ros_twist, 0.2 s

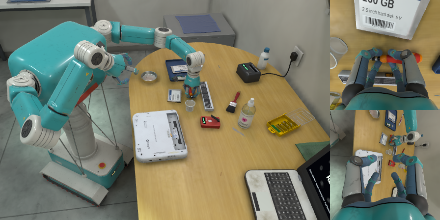R 451 -81 1080, 14 71 -69, 98 1 21, 50, tips 0 -32 123, 31 0 123, 0 31 123, -31 0 123. L 596 266 764, -1 0 -100, -98 20 1, 24, tips 0 18 124, 17 0 124, 0 -20 123, -21 0 124. Base. Camera 921 -764 1674, -30 65 -69, 90 44 3

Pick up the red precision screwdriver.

right_twist: {linear: {x: 0.000, y: 0.000, z: 0.000}, angular: {x: 0.00, y: 0.00, z: 0.00}}
right_gripper: {position: 0.050}
right_thumb: {thumb_x: 0.000, thumb_y: 0.000, thumb_z: 0.000}
right_index: {index_x: 0.000, index_y: 0.000, index_z: 0.000}
right_middle: {middle_x: 0.000, middle_y: 0.000, middle_z: 0.000}
right_ring: {ring_x: 0.000, ring_y: 0.000, ring_z: 0.000}
left_twist: {linear: {x: 0.000, y: 0.000, z: 0.000}, angular: {x: 0.00, y: 0.00, z: 0.00}}
left_gripper: {position: 0.020}
left_thumb: {thumb_x: 0.000, thumb_y: 0.000, thumb_z: 0.000}
left_index: {index_x: -0.017, index_y: 0.000, index_z: 0.001}
left_middle: {middle_x: 0.000, middle_y: 0.019, middle_z: 0.000}
left_ring: {ring_x: 0.000, ring_y: 0.000, ring_z: 0.000}
cmd_vel: {linear: {x: 0.000, y: 0.000}, angular: {z: 0.00}}
